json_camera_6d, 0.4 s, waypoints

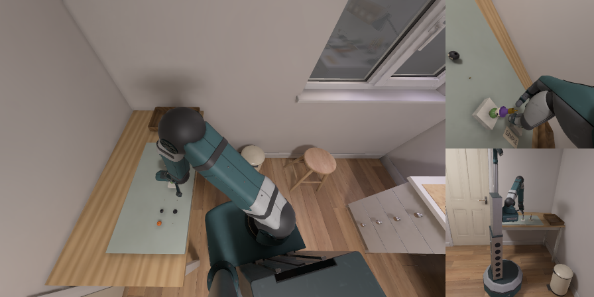R -300 158 819, -4 21 98, -100 -9 -2, 9, tips 15 30 124, 15 64 125, 7 43 74. Base. Camera 892, 0 -56 -83
{"arm": {"position": [-0.300, 0.158, 0.819], "rotation": [-0.088, 0.974, -0.208, -0.995, -0.094, -0.018], "gripper": 0.009, "thumb": [0.015, 0.030, 0.124], "index": [0.015, 0.064, 0.125], "middle": [0.007, 0.043, 0.074]}, "base": [0.000, 0.000, 0.000]}

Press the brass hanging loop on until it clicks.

{"arm": {"position": [-0.299, 0.160, 0.819], "rotation": [0.077, 0.997, 0.004, -0.989, 0.077, -0.126], "gripper": 0.009, "thumb": [0.015, 0.030, 0.124], "index": [0.015, 0.064, 0.125], "middle": [0.007, 0.044, 0.074]}, "base": [0.000, 0.000, 0.000]}
